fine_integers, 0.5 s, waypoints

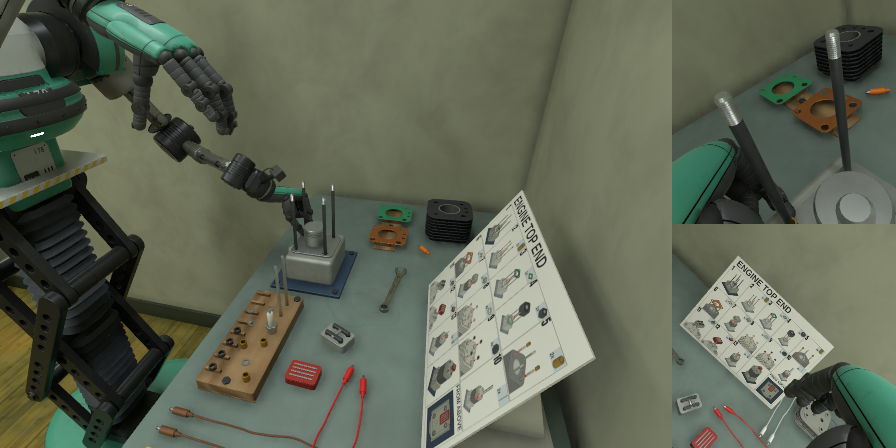R 502 -137 458, 1 1 -100, 98 18 1, 96, tips 15 -12 123, 21 106 124, 4 106 125, -13 107 122, -28 104 102. L 517 228 96, 36 -9 -93, -35 -93 -5, 1, tips 15 -36 124, 16 -59 125, 7 -45 63, -10 -43 56, -22 -42 51. Base. Camera 816 -555 582, -23 84 -49, 96 26 -1
50154,-13684,45757,20105,24131,160,9600,1503,-1209,12305,2110,10568,12423,397,10635,12531,-1253,10674,12161,-2815,10441,10220,51670,22811,9607,30120,-5636,5842,125,1495,-3553,12380,1573,-5877,12511,682,-4480,6279,-1017,-4251,5604,-2185,-4166,5124,0,0,0

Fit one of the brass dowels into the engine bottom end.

50135,-13696,45763,20011,24085,229,9600,1492,-1200,12307,2112,10562,12425,393,10631,12533,-1256,10666,12164,-2816,10434,10224,50532,23253,10610,30114,-5639,5841,415,1495,-3402,12402,1566,-6023,12525,677,-4485,6276,-973,-4123,5707,-2125,-4102,5134,-5,11,2
